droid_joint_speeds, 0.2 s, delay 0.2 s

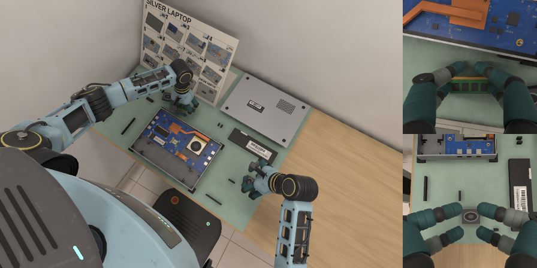R joints -4 32 -12 117 59 -90 27, 365 -158 116, 0 50 -86, 100 0 0, 16, tips 19 -16 109, 19 16 109, -19 16 109, -19 -16 109. L joints 42 26 -55 63 56 -87 -53, 481 213 19, -20 -4 -98, -18 98 0, 12, tips 19 13 131, 19 -14 131, -19 -37 131, -19 37 131. Torso joints 810. Base. Camera 191 -127 916, 25 22 -94, 55 -83 -5

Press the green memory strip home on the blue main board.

[0.00, 0.00, 0.00, 0.00, 0.00, 0.00, 0.00, 0.86, 0.000, 0.000, 0.000, 0.000, 0.000, 0.000, 0.000, 0.000, 0.000, 0.000, 0.000, 0.000, 0.00, 0.00, 0.00, 0.00, 0.00, 0.00, 0.00, 1.00, 0.000, -0.012, 0.000, 0.000, 0.014, 0.000, 0.000, 0.000, 0.000, 0.000, 0.000, 0.000, 0.000, 0.000, 0.000, 0.00]
